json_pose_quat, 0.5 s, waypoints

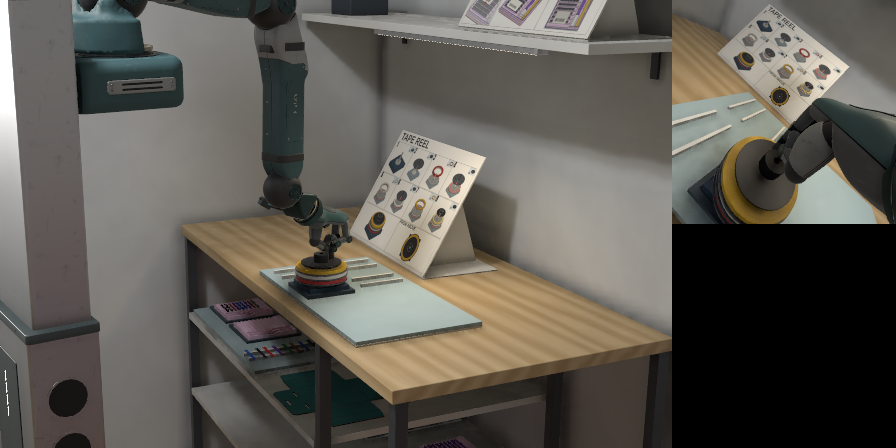R 571 142 85, 23 16 -96, 97 8 25, 0, tips 21 44 80, 18 42 122, 6 44 74. Camera -562 -1610 675, 53 81 -24, 84 -54 0
{"arm": {"position": [0.571, 0.142, 0.085], "rotation": [0.031, 0.662, 0.736, 0.139], "gripper": 0.000, "thumb": [0.021, 0.044, 0.080], "index": [0.018, 0.042, 0.122], "middle": [0.006, 0.044, 0.074]}}

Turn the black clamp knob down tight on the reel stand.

{"arm": {"position": [0.531, 0.106, 0.079], "rotation": [0.036, 0.680, 0.720, 0.136], "thumb": [0.021, 0.045, 0.081], "index": [0.016, 0.051, 0.125]}}
